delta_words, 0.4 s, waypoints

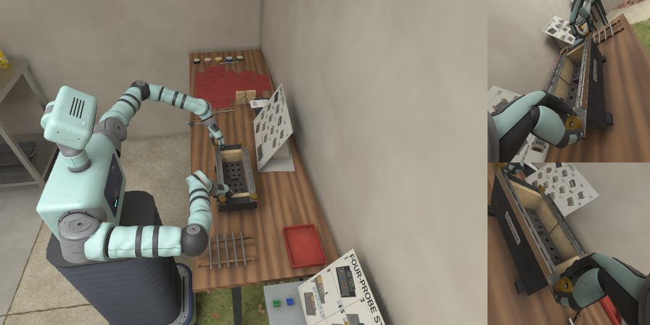R -91 1034 789, -1 100 0, 89 1 46, 20, tips 14 24 104, 20 56 105, 5 56 105. L -135 1032 1125, -1 100 1, -77 -1 64, 20, tips 15 -23 104, 20 -55 105, 5 -56 104. Base. Camera 2026, 0 72 70, 100 0 0

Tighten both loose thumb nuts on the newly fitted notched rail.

R right 2 cw 42 close 15t500500500i500500500m500500500 L right 2 down 1 away 1 tipnear 1 cw 42 close 13t501500500i500501500m500501500 B500500500
